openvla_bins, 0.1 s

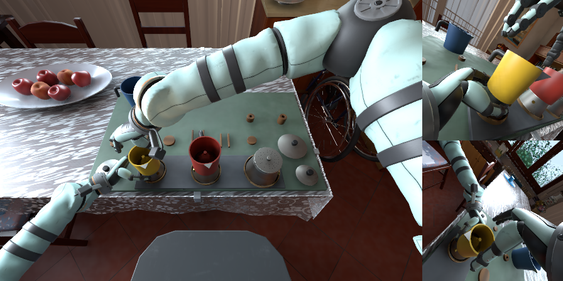R -184 25 453, -2 52 85, -99 -9 4, 81, tips 12 -15 102, 18 89 104, 3 89 106. L -187 80 545, 98 10 18, 1 85 -53, 52, tips 13 -6 105, 17 -70 105, 4 -73 105. Head 0 49. Camera 1320, 0 -52 -85

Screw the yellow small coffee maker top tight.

128 128 128 128 128 128 249 128 133 130 128 125 129 128 126 128 128 128 128 128 128 128 117 128 128 128 128 128 128 128 128 128 128 128
